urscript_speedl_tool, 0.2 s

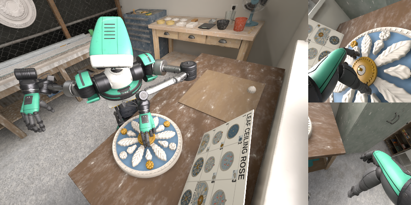R -566 466 437, 1 100 2, 10 2 -99, 96, tips 15 -12 123, 21 106 124, 4 107 126, -12 107 121, -28 104 102. L -108 634 423, 0 100 -1, -13 1 99, 96, tips 15 12 123, 24 -106 124, 6 -106 125, -10 -41 66, -21 -39 59. Base. Camera 1486, -7 68 73, 99 10 0

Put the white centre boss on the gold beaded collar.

speedl(in_tool([0.000, 0.000, 0.000, 0.00, 0.00, 0.00]), a=5) # right
rq_move(0) # right
set_thumb([0.000, 0.000, 0.000]) # right
set_index([0.000, 0.000, 0.000]) # right
set_middle([0.000, 0.000, 0.000]) # right
set_ring([0.000, 0.000, 0.000]) # right
set_little([0.000, 0.000, 0.000]) # right
speedl(in_tool([-0.062, 0.019, -0.096, 0.00, 0.00, -0.13]), a=5) # left
rq_move(31) # left
set_thumb([0.000, -0.066, 0.002]) # left
set_index([0.000, 0.062, 0.004]) # left
set_middle([0.000, 0.041, -0.002]) # left
set_ring([0.000, 0.000, 0.000]) # left
set_little([0.000, 0.000, 0.000]) # left
set_base([0.000, 0.000, 0.00])
